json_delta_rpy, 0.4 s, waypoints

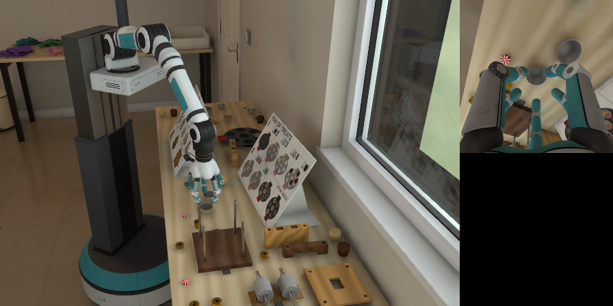R 637 -335 925, 0 0 -100, 97 24 0, 59, tips 0 -38 147, 36 -11 146, 22 30 147, -23 30 146, -36 -12 146. Base. Camera 1280 -1492 1773, -38 80 -46, 91 42 0

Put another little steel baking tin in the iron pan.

{"arm": {"position": {"x": 1.3, "y": 0.9, "z": -42.1}, "grip": 0.36, "thumb": {"thumb_x": 0.0, "thumb_y": 1.9, "thumb_z": -0.5}, "index": {"index_x": -0.7, "index_y": 0.0, "index_z": 0.0}, "middle": {"middle_x": -0.7, "middle_y": -0.6, "middle_z": 0.0}, "ring": {"ring_x": 1.0, "ring_y": -1.0, "ring_z": 0.8}, "little": {"little_x": 0.4, "little_y": 0.0, "little_z": 0.0}}, "base": {"forward": -0.1, "left": 0.1, "turn_left": 0.0}}
